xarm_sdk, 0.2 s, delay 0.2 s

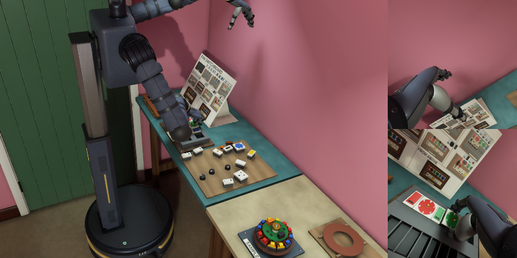R 382 -57 857, 2 5 -100, 100 3 3, 36, tips 15 20 124, 23 72 125, 7 72 125, -10 43 56, -22 42 51. L 606 -66 1371, 0 0 -100, -100 0 0, 96, tips 15 12 123, 21 -106 124, 4 -106 125, -13 -107 122, -28 -104 102. Base. Camera -242 -1384 1853, 35 74 -57, 91 -41 3
right.set_servo_cartesian([381.5, -56.5, 856.9, 178.5, -2.7, 91.9])
right.set_gripper_position(323)
right.move_thumb(14.8, 20.1, 124.0)
right.move_index(23.4, 71.5, 125.2)
right.move_middle(6.5, 71.6, 124.7)
right.move_ring(-10.4, 43.2, 56.1)
right.move_little(-22.0, 41.7, 51.2)
left.set_servo_cartesian([606.1, -65.5, 1371.5, 180.0, 0.0, -90.0])
left.set_gripper_position(850)
left.move_thumb(15.1, 12.0, 123.1)
left.move_index(21.1, -105.7, 124.2)
left.move_middle(4.0, -106.2, 125.3)
left.move_ring(-12.5, -106.9, 121.5)
left.move_little(-28.1, -104.4, 102.2)
base.move(0.0, 0.0, 0.0)

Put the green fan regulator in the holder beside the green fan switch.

right.set_servo_cartesian([382.4, -56.2, 857.8, 178.4, -2.7, 92.0])
right.set_gripper_position(327)
right.move_thumb(14.8, 19.0, 124.0)
right.move_index(23.4, 72.8, 125.3)
right.move_middle(6.5, 72.8, 124.8)
right.move_ring(-10.2, 43.2, 55.9)
right.move_little(-21.3, 41.0, 51.5)
left.set_servo_cartesian([606.6, -65.0, 1371.3, 180.0, 0.0, -90.0])
base.move(0.2, 0.0, 0.0)
